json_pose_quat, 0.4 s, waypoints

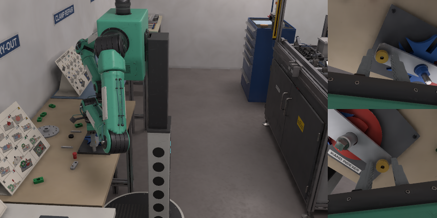R 215 -118 69, 0 1 -100, 78 -62 0, 35. L 216 139 70, -1 0 -100, 24 -97 0, 35. Base. Camera -230 1693 1009, 4 -90 -43, -100 -5 1
{"right": {"position": [0.215, -0.118, 0.069], "rotation": [0.003, -0.901, -0.434, -0.003], "gripper": 0.035}, "left": {"position": [0.216, 0.139, 0.070], "rotation": [0.002, -0.992, -0.122, 0.003], "gripper": 0.035}, "base": [0.000, 0.000, 0.000]}

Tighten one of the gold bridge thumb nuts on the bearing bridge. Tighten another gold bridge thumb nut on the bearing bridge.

{"right": {"rotation": [0.002, -0.703, -0.711, -0.005]}, "left": {"position": [0.215, 0.140, 0.070], "rotation": [0.008, -0.895, -0.446, 0.002]}}
